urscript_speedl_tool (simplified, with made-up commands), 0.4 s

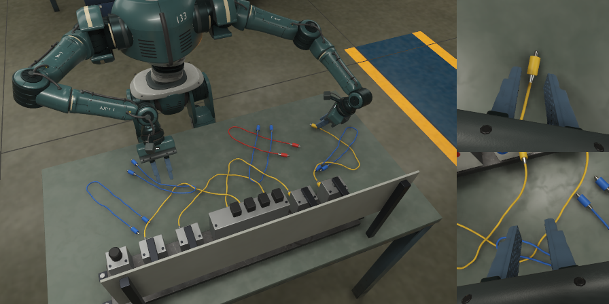R -203 911 629, 18 87 -46, -93 0 -36, 28. L 364 1011 959, -42 86 28, 54 -1 84, 28. Base. Camera 1056, 0 78 62, 100 0 0

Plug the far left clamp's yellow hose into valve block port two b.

right: speedl(in_tool([0.000, 0.000, 0.000, 0.00, 0.00, 0.00]), a=5)
right: rq_move(189)
left: speedl(in_tool([0.000, 0.000, 0.062, 0.00, 0.00, 0.00]), a=5)
left: rq_move(191)
set_base([0.000, 0.000, 0.000])
